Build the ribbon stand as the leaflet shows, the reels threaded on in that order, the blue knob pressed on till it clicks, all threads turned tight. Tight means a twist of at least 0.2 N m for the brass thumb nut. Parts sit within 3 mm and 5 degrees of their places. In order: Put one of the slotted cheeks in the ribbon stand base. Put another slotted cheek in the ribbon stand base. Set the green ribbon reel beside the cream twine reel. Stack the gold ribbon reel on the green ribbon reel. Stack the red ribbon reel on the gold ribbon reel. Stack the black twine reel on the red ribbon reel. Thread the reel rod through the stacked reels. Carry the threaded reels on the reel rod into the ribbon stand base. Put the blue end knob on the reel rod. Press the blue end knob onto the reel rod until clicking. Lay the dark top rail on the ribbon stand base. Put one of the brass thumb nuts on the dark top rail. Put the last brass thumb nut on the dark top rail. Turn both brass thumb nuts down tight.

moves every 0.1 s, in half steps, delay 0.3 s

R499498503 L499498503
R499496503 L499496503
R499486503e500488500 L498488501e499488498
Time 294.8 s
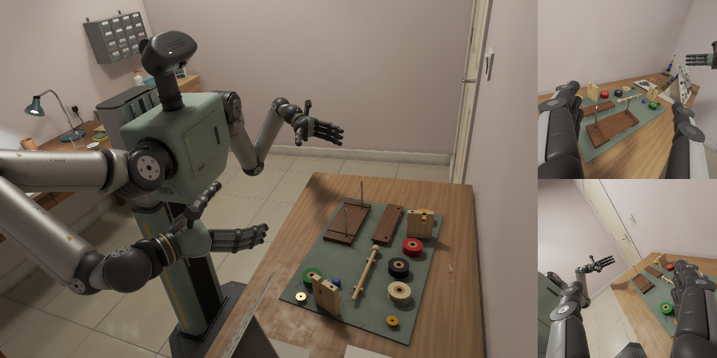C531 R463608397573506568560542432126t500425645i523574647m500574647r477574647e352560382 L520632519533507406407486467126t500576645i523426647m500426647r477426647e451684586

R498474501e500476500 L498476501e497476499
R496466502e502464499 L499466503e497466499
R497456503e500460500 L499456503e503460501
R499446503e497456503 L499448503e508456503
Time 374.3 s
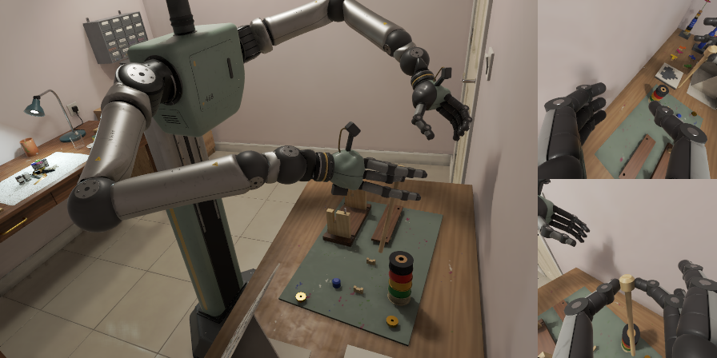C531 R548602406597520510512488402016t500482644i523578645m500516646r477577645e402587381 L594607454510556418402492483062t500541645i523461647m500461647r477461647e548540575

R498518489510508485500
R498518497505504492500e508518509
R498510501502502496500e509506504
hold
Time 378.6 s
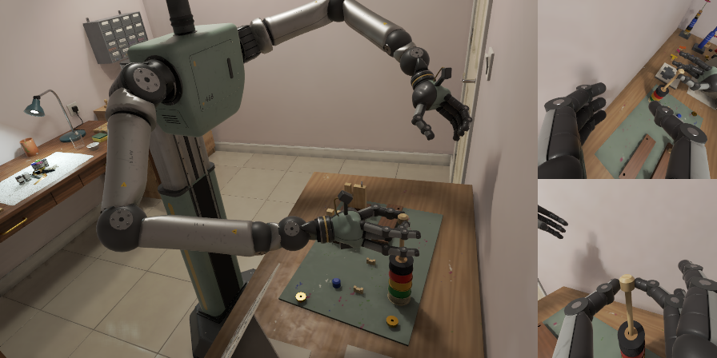C531 R549631401600499501501499400016t500482644i523578645m500516646r477577645e405606390 L594607454510556418402492483062t500541645i523461647m500461647r477461647e548540575

R498532501501500502500
R499518503
hold
R498498501
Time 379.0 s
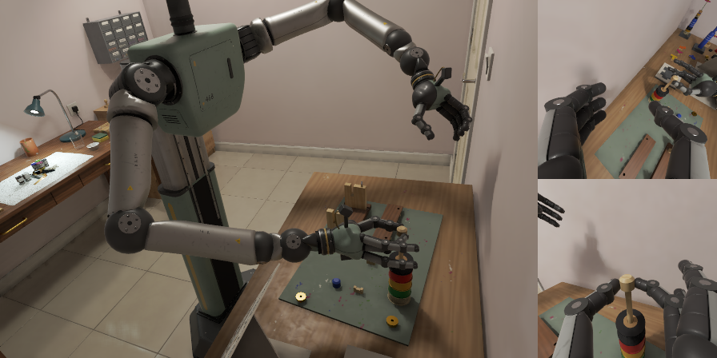C531 R549640401600499501501499400016t500482644i523578645m500516646r477577645e406610393 L594607454510556418402492483062t500541645i523461647m500461647r477461647e548540575

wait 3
Rt500508497m500486495
Rt500496503i500499501m500503503r500499501
Rt500468506i500498501m500530506r500498501
Rt500450503i500497502m500547504r500497502
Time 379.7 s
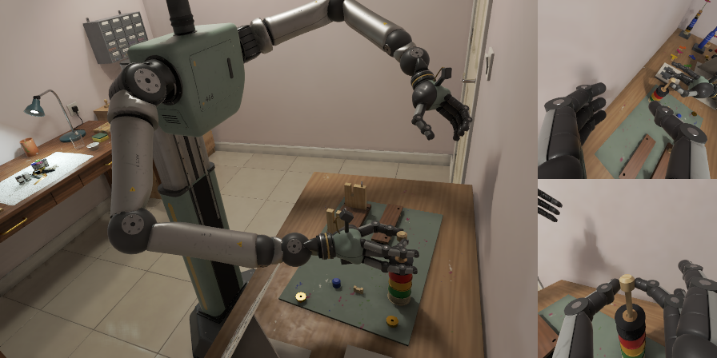C531 R549642401600500501501500400016t500482644i523578645m500516646r477577645e407611394 L594607454510556418402492483062t500541645i523461647m500461647r477461647e548540575

Rt500451498i500497501m500549498
Rt500464494r500498501
Rt500481495m500517495
hold
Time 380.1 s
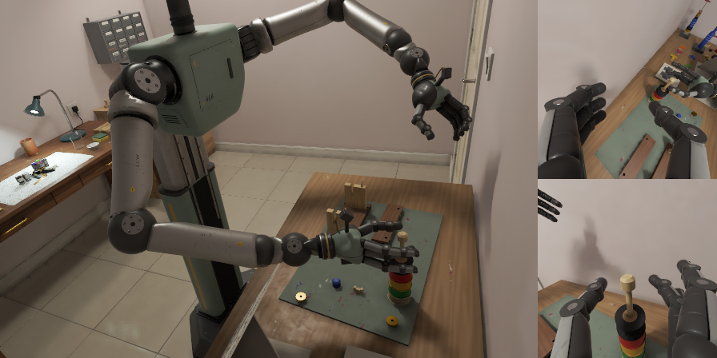C531 R549642401600500501501500400095t500444650i523575646m500557652r477575646e407611394 L594607454510556418402492483062t500541645i523461647m500461647r477461647e548540575

hold
Rt500498499 Lt500502501i500496501m500498501r500497501
Lt500511503i500485501m500490502r500485501
Lt500520503i500459496m500478502r500459496
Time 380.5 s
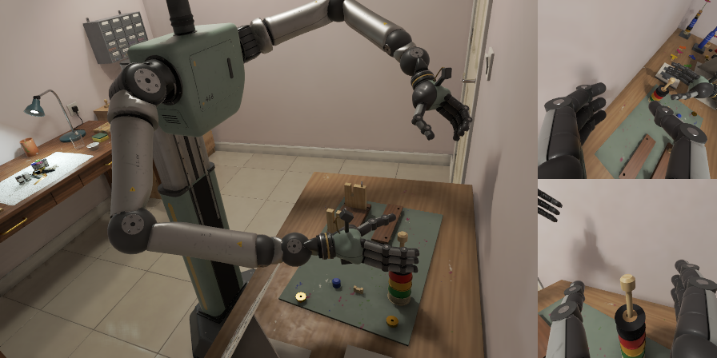C531 R549642401600500501501500400126t500425646i523574646m500573647r477574647e407611394 L594607454510556418402492483062t500541645i523461647m500461647r477461647e548540575

Lt500529500i500448488m500474500r500448488
Lt500526498i500458486m500475498r500458486
Lt500518497i500475487r500476487
Lt500509498i500487490r500488491
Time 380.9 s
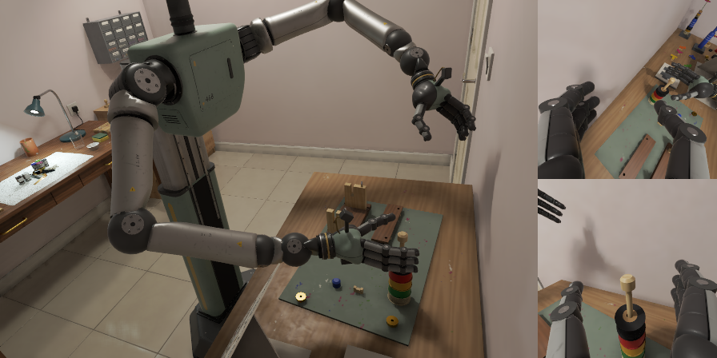C531 R549642401600500501501500400126t500425645i523574646m500573647r477574647e407611394 L594607454510556418402492483089t500553648i523436647m500446649r477435647e548540575

Lr500492493
hold
R498500501 Li500498498
Re509494504 L498500501e502498492
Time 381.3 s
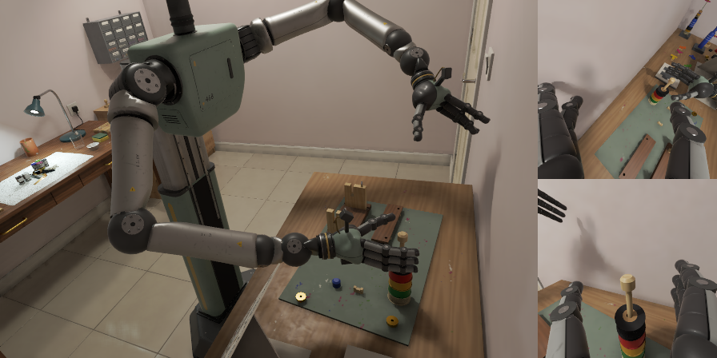C531 R549642401600500501501500400126t500425645i523574646m500573647r477574647e407611394 L594607454510556418402492483126t500574645i523401632m500427647r477401632e548540575

Re511488507 Le503492489
Re513486511 Le504490488
Re513484513 Le504490488
Re514482515 Le504488488
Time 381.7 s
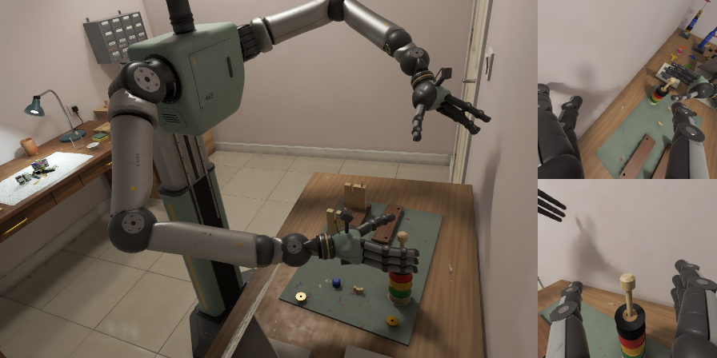C531 R549642400600500501501500400126t500425645i523574646m500573647r477574647e407610394 L594607454510556418402492483126t500575645i523398629m500427647r477398629e548539575

Re515482517 L497498502e504486488
Re515482517 Le504486488
R497498502e513484513 L498498501e504490488
Re512488512 L498496501e503492489
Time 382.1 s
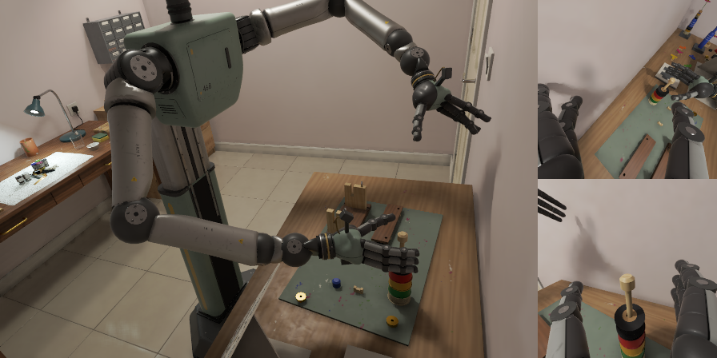C531 R549642401600500501501499400126t500425645i523574646m500573647r477574647e409606396 L594607454510556418402492483126t500576645i523398629m500427647r477397629e549536574

R498496501 Le502496492
R498496501
hold
hold
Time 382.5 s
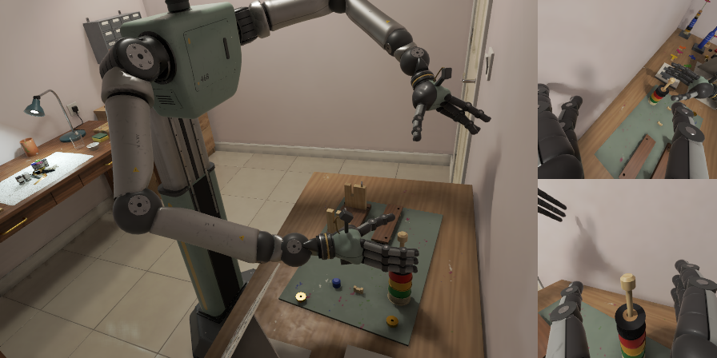C531 R549642401600500501501499400126t500425645i523574646m500573647r477574647e410603399 L594607454510556418402492483126t500576645i523398629m500427647r477397629e549533572

hold
R489490502t500501500i500498500m500499500r500499500
R478482502t500505500i500495500m500495500r500495500
R469476502t500508500i500492500m500492500r500492500
R463478504499502503500t500510500i500490500m500490500r500490500
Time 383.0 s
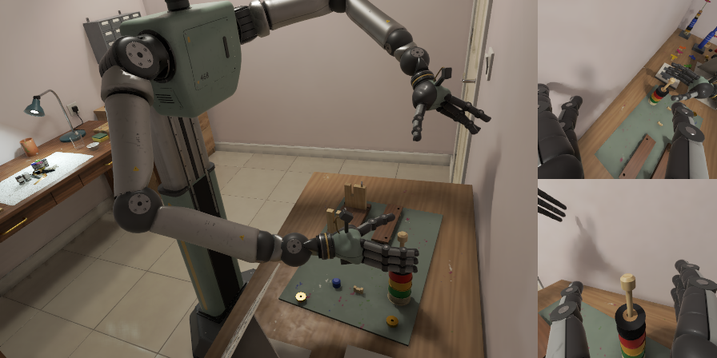C531 R549642401600500501501500400126t500425645i523574646m500573647r477574647e411602400 L594607454510556418402492483126t500576645i523398629m500427647r477397629e549532572

R464506506500506507500t500510500i500489500m500490500r500490500
R472536508503510512500t500508500i500489500m500489500r500489500
R482552509504514514500t500507500i500489500m500489500r500489500
R489558509502514515500t500506500i500489500m500489500r500489500e510520517
